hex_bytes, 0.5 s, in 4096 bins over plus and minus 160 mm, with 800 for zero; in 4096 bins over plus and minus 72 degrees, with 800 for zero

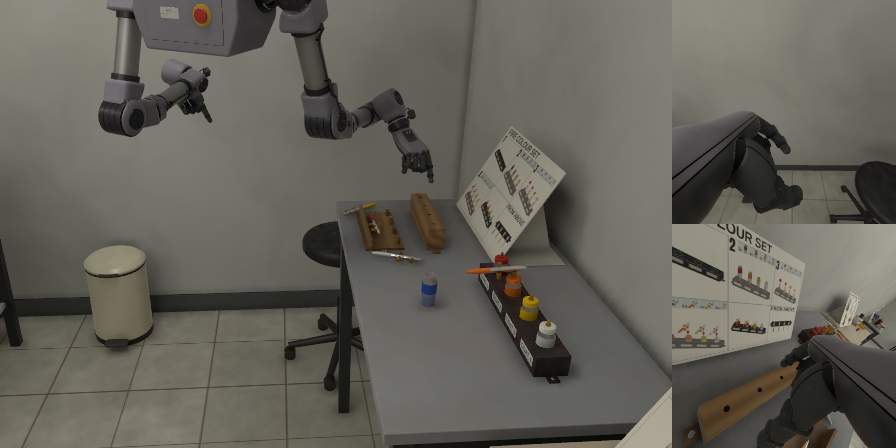R 245 667 1813, 5 100 3, 60 0 -80, 59, tips 15 -4 125, 25 98 127, 5 43 86, -11 40 66, -27 38 60. L -412 573 2075, 42 88 20, 43 0 -90, 28, tips 15 -17 125, 23 -76 126, 5 -43 74, -11 -40 66, -27 -38 59. Base. Camera 826, 1 42 91, 100 -1 0

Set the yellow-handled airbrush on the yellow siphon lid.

8008008008008008004487FF8218088008008008007F27F1800800800800800800800800800800800800B5C800800800800800800800800800800800800800800800800800800
